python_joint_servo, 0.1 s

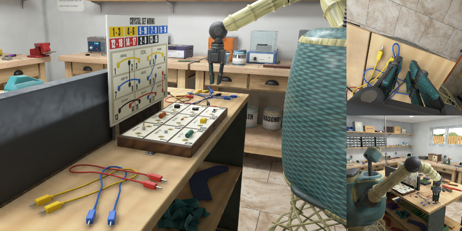R joints 141 26 36 105 -46 -61 100, 715 -142 944, -2 2 -100, -83 -55 0, 20. Torso joints 489. Base. Camera -414 1007 1219, 75 -60 -27, -62 -79 2
arm.servo_j([2.456, 0.459, 0.621, 1.832, -0.798, -1.063, 1.753])
arm.gripper.move(0.020)
torso.move(0.489)
base.move(0.000, 0.000, 0.000)

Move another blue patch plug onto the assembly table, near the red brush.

arm.servo_j([2.463, 0.469, 0.643, 1.868, -0.833, -1.065, 1.645])
